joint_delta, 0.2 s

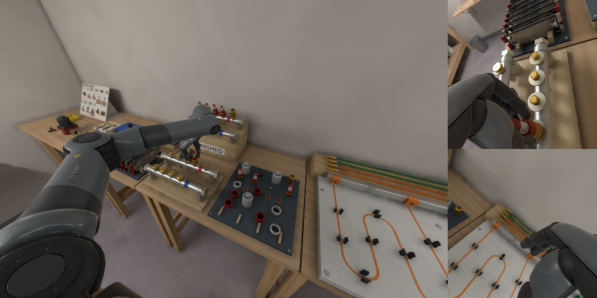R joints 74 138 -42 134 121 -68 27, 402 -365 403, -1 0 -100, 100 0 -1, 96, tips 17 -13 122, 29 106 123, 6 107 125, -18 107 121. L joints 67 67 -65 88 77 -108 151, 600 379 133, 9 -18 -98, 45 -87 20, 21, tips 16 -27 124, 25 -66 125, 6 -65 125, -13 -41 66. Torso joints 667. Base. Head 22 36. Camera 132 33 579, 75 30 -58, 37 -93 0

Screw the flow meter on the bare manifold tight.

R500500501500500500501500 L497508497513487513463494t500500500i499504500m500506500r500500500 B500500500
